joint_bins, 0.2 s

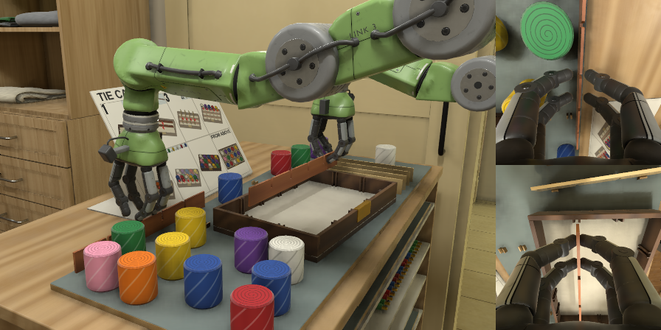R joints 7 -14 74 50 127 139 -54, 505 -246 106, 1 0 -100, -99 11 -1, 0, tips 18 -6 145, 18 7 146, -18 7 146, -18 -7 145. L joints -3 52 6 35 146 106 -31, 707 170 76, 10 0 -100, 100 0 10, 14, tips 18 15 147, 18 -15 147, -18 -16 146, -18 16 146. Torso joints 803. Base. Camera 130 771 386, 49 -83 -27, -86 -51 0

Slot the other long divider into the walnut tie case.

128 127 127 130 129 127 129 0 128 128 128 128 128 128 128 128 128 128 128 128 128 126 130 130 127 130 127 30 128 128 128 128 128 128 128 128 128 128 128 128 128 128 128 128
